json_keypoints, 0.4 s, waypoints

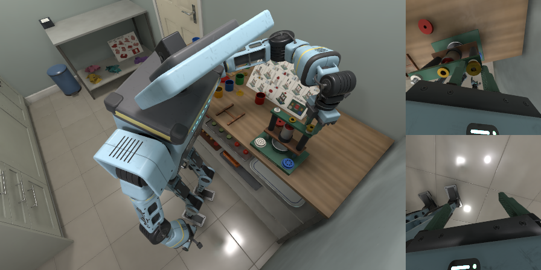R 118 -300 393, 0 0 -100, -2 -100 0, 110. L 518 172 1107, 1 0 -100, 56 -83 1, 38. Base. Camera 354 -405 1716, -29 53 -80, 92 39 -8
{"right": {"points": [117.3, -300.3, 512.8, 118.7, -235.1, 393.0, 116.6, -365.1, 392.7]}, "left": {"points": [517.5, 172.8, 1227.0, 534.7, 148.5, 1107.2, 502.1, 196.2, 1106.8]}, "base": [0.0, 0.0, 0.000]}

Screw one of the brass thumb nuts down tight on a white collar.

{"right": {"points": [117.3, -300.5, 512.9, 118.7, -235.3, 393.0, 116.7, -365.3, 392.8]}, "left": {"points": [518.0, 172.5, 1227.1, 547.2, 169.7, 1107.2, 489.5, 174.2, 1107.0]}, "base": [-0.2, 0.1, 0.000]}
